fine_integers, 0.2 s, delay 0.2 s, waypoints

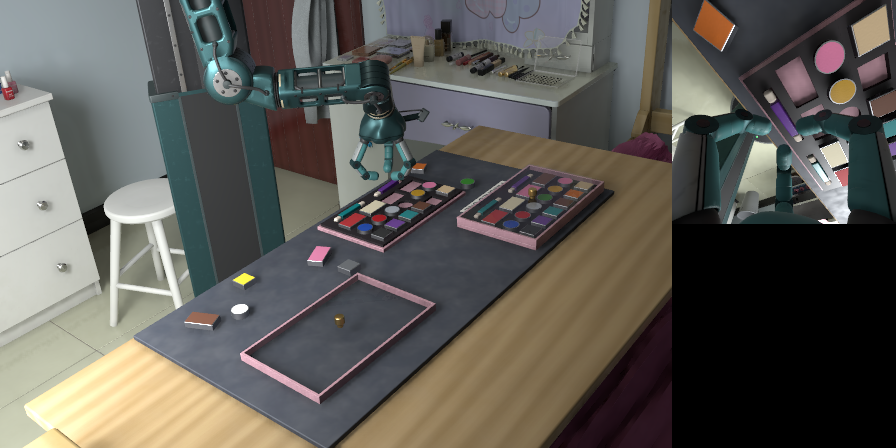R 86 328 45, 1 0 -100, 91 -42 1, 32, tips 0 -25 136, 21 12 136, -21 12 136. Base. Camera 1492 -46 730, -87 16 -47, 23 97 -10
8644,32764,4533,26445,16873,63,3189,0,-2464,13616,2063,1191,13616,-2101,1213,13585,0,0,0

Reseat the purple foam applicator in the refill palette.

8532,32799,4448,26503,16894,37,3134,0,-2430,13618,1996,1158,13611,-2137,1176,13577,9,-1,2
